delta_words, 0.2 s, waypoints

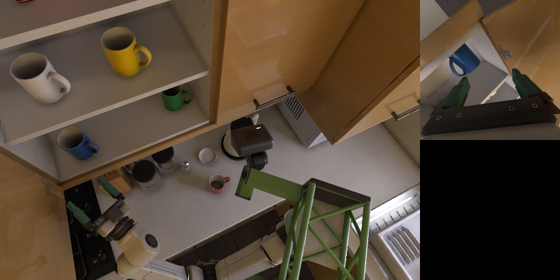R -327 751 185, -71 -32 63, -52 -36 -77, 94. Camera 1342, 2 90 43, 100 -3 0

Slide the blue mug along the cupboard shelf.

R right 12 up 5 away 3 tipnear 3 cw 5 tipright 8
